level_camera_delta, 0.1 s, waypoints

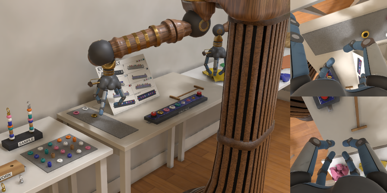R 478 796 2409, 0 100 0, 25 0 97, 42, tips 0 -31 179, 31 1 179, 0 31 179, -31 0 179. L -187 827 1907, 0 100 0, -97 0 23, 45, tips 0 33 163, 144 0 159, 0 -33 163, -146 0 157. Base. Camera 942, 0 38 93, 100 -1 0

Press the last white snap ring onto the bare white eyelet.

R499500500499500500499t500501500i501500500m500500500r500500500 L404493492500502500501t500500500i502500498m500500500r499500500 B500500500
